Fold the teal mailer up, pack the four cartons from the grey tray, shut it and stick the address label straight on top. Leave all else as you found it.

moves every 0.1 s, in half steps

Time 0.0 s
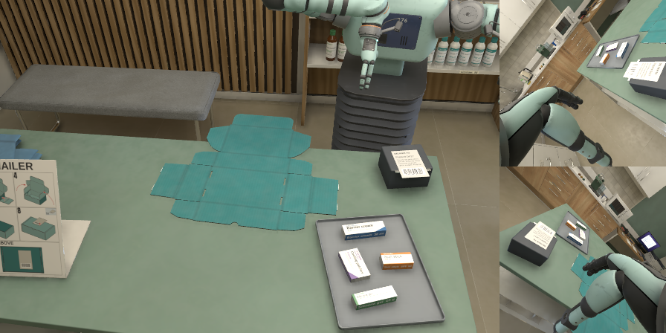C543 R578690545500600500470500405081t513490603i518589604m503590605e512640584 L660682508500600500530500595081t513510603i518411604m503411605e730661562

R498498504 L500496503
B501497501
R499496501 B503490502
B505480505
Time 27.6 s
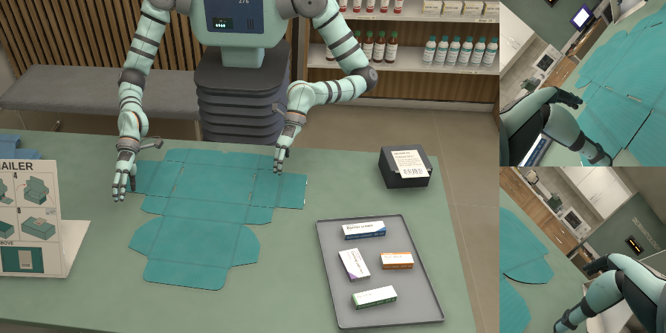C543 R404728469494587451490451414081t513490603i518589604m503590605e391708582 L513732499493598481536520591081t513511603i518411604m503410605e583708573

hold
Lm500501500
Li498500500m500516499
Li497500500m500537488
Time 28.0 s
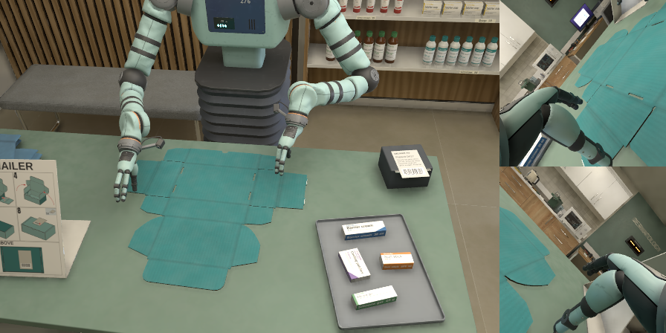C543 R406728469494587451490451413081t513490603i518589604m503590605e391708582 L514732499493598482535520591081t513511603i517411604m503414605e583708573

Li496500500m501547468
Li497500500m502536463
Li498500500m501517472
hold
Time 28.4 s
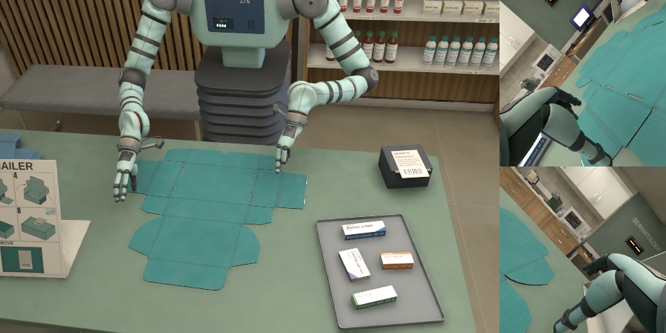C543 R405728469494587451490451413081t513490603i518589604m503590605e391708582 L514732499493598482535520591062t513511603i513411604m505462569e583708573

Lm500502494
Lm500500496
Rm500498500
Ri498500500m500484499
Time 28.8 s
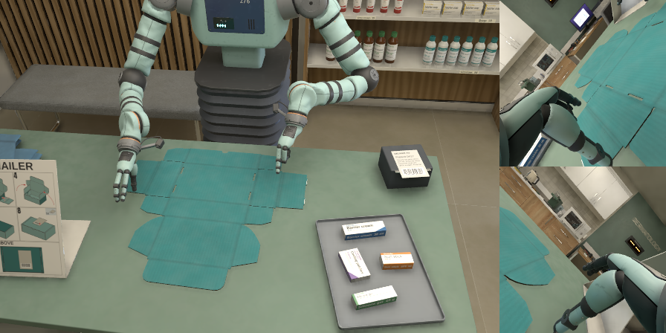C543 R405728469494587451490451414081t513490603i518589604m503589605e391708582 L514732499493598482535520591061t513511603i513411604m505463563e583708573

Ri496500500m500463488
Ri496500500m501453468
Ri497500500m502464463
Rm501483472
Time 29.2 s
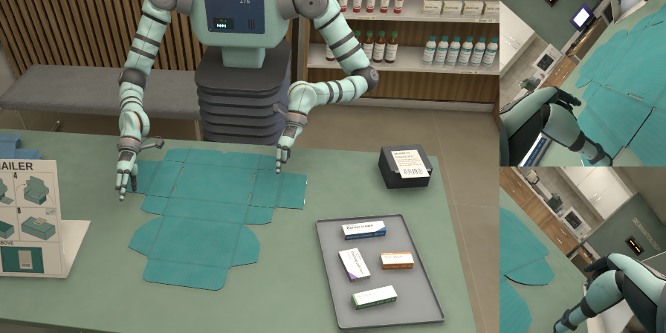C543 R405728469494587451490451414063t513490603i514589604m504541578e391708582 L514732499493598482535520591061t513511603i513411604m505463563e583708573

hold
Rm500498494
Rm500500496 Lt500499500i500501500
R501498504500490503500t500505501i500494501 L496496493497510500500t499494501i499506501
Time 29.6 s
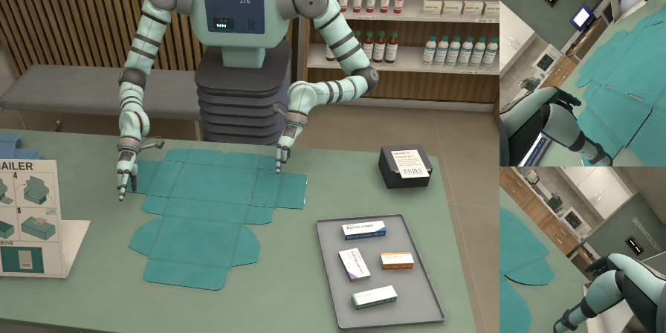C543 R405728469494587451490451414060t513490603i513589604m505536565e391708582 L514732499493598482535520591061t513511603i513411604m505463563e583708573

R505498509501474510500t500509500i499489498 L492496477494526497500t500491500i500510498
R508498509502460514500t500512495i500488494 L489496464492538494500t500488495i500515490
R509498510504450516500t500513489i500487487 L485494454490546495500t500486488i500513486
R509500513504444516500t500511487i500490489 L485494451489552497500t500488487i500510489
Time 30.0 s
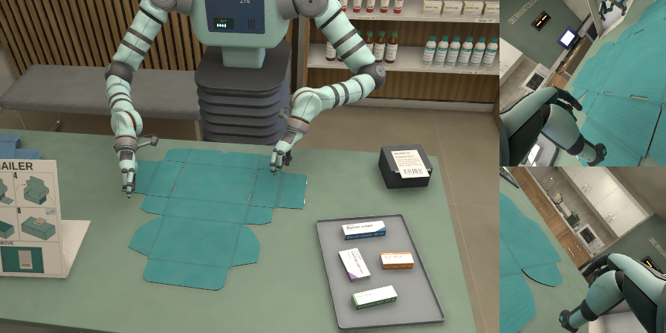C543 R407729470499587451519452414039t513503600i513573599m505537563e379699581 L511732492491597478559523578038t513497600i513429596m505463563e587700564

R511498515504444516500t500510491i500496494 L485494451487554495500t500490491i500503495
R505498514504454513500t500504495i500497497 L489492459490544495500t499497496i500503499
R502498511502466509500t500503498i500497499 L494492470493530498500t500497499
R507496510503474506500t500502499 L494494479494524500500i501504500
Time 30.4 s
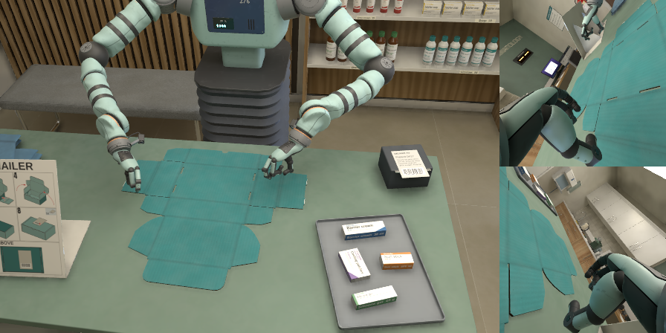C543 R409729472505588453549457424028t513511591i513568592m505537563e368677574 L508731483487596475580525555028t513489591i513433591m505463563e588688553

R507496510503478506500t500507499i501492499m501500497 L495494480494522497500t500495499i501507499m501500498
R500496508502480509500t500501500i500500501m501500500 L495494480494522497500t500500499i500500501m501500500
R500494508502470511500i500501500 L493496471494530497500t500501500i499498500
R507494513504454516500 L489496459490542495500t500501500m500500501
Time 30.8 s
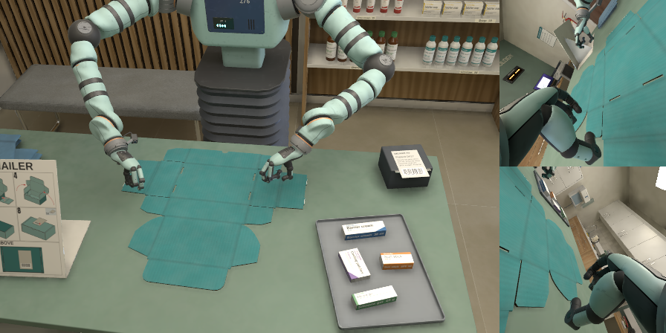C543 R410730473508589455564460434022t513515590i513563592m506537561e372653561 L507731478485595474589525538024t513486590i514437592m506463562e586683546

R508496514506446519500 L486494450489550494500
R511498515506446519500e548482464 L484492450487552495500
R514508515505446517500e536516475 L483504455487550495500
R512524516505450517500e538536476 L483522461490544495500
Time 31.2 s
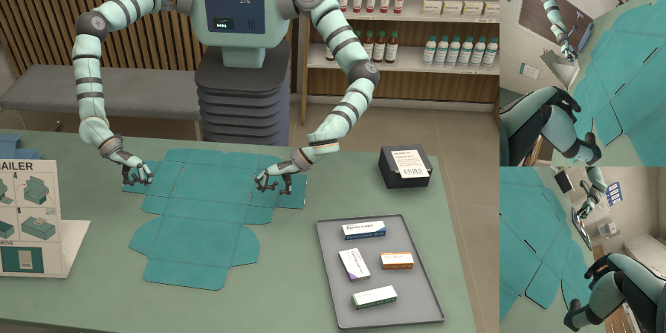C543 R412730476514591462591473468025t513513590i513565591m506537562e382647553 L503731465477593473597523496025t513486590i513434591m505463562e571684537

R511544512504466513500e533556483 L487542477493528495500
R508558506501484507500e526572490 L492554494496510498500
R506556503 L497552503499502499500
R504544504 L500538503
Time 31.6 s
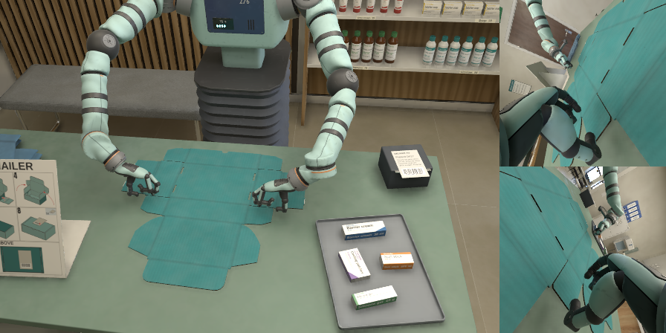C543 R414742477514593466596479483025t513513590i513565591m506537562e387660550 L501743462474593474596522483025t513486590i513434591m505463562e557687533

R503530503 L503524503
R500522503 L501518504
R501512504 L498512504
R501504504500500500500
